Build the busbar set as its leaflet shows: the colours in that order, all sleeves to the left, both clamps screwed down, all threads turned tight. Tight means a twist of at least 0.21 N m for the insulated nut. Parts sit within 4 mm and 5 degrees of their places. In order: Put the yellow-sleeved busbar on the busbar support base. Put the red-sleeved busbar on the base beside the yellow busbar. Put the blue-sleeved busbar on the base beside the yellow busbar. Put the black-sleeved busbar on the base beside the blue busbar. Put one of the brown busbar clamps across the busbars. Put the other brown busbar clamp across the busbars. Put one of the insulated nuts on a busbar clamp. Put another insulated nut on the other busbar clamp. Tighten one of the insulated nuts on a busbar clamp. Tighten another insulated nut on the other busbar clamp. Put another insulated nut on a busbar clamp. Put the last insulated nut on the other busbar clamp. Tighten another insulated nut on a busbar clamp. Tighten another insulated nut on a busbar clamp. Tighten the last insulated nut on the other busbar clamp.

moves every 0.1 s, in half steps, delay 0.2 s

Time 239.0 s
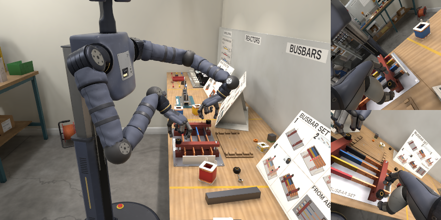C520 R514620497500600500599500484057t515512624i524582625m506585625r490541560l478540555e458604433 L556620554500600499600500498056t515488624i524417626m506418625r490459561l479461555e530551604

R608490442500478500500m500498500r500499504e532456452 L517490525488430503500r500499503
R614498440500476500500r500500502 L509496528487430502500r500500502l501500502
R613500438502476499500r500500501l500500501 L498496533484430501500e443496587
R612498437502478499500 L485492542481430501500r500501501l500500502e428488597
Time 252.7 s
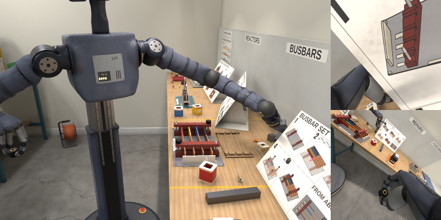C520 R392582397499600500600501496022t515527624i524563625m507563625r490543555l478542551e320570445 L630636488500600500401500486057t516489624i524417626m506417625r490460566l478461560e556569547

Rt503516496i498492498 L501416502
L498402501
L498396501
L500398500e512460511
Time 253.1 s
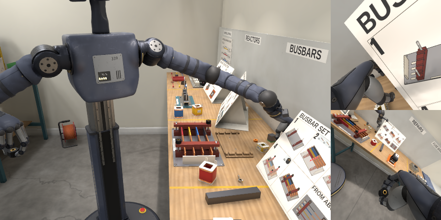C520 R392582397499600500600501496022t516527624i524563625m507563625r490543555l478542551e320570445 L630622488500600500401500486057t516489624i524417626m506417625r490460566l478461560e558565550

L500418500e511466505
L500442500
L500470500
hold
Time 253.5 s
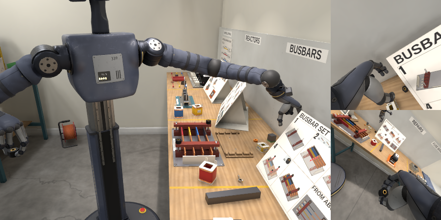C520 R392582397499600500600501496022t516527624i523564626m507563625r490543555l478542551e320570445 L630601488500600500401500486057t516489624i524417626m506417625r490460566l478461560e560556553

hold
Rt501515495i499491497
hold
L499496498
L499484496e498510494
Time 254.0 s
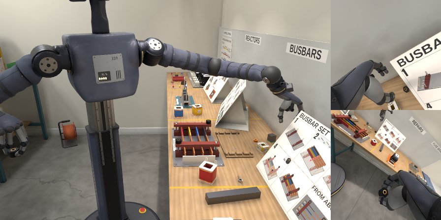C520 R392582397499600500600501496022t516527624i524564626m507563625r490543555l478542551e320570445 L630600488500600500401500486057t516489624i524417626m506417625r490460566l478461560e560555553

L500470493502502499500e497518488
L499464496e496522483
L498464501500500500500e494524487
L499472506e495520489
